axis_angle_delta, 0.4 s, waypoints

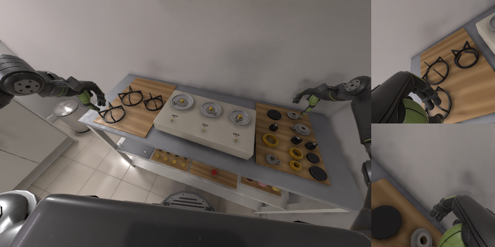R 592 -521 91, 0 2 -100, 100 -2 0, 67, tips 15 6 124, 24 88 125, 6 88 125, -10 40 66, -22 39 60. L 402 379 195, 0 0 -100, -100 -1 0, 13, tips 15 -33 124, 24 -61 125, 6 -61 125, -10 -40 66, -21 -39 59. Base. Camera 96 7 543, 59 6 -80, 10 -99 0

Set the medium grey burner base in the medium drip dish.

right position: 2.0 -1.6 -0.9; rotation: -0.77 -0.60 -0.20 0.9; gripper: 6.7; thumb: 0.0 -0.1 0.0; index: 0.0 0.0 0.0; middle: 0.0 0.0 0.0; ring: 0.0 0.0 0.0; little: 0.0 0.0 0.0
left position: -0.1 0.0 0.0; rotation: -0.78 -0.60 -0.14 0.1; thumb: 0.0 0.0 0.0; index: 0.0 0.0 0.0; middle: 0.0 0.0 0.0; ring: 0.0 0.0 -0.1; little: 0.1 0.0 0.0
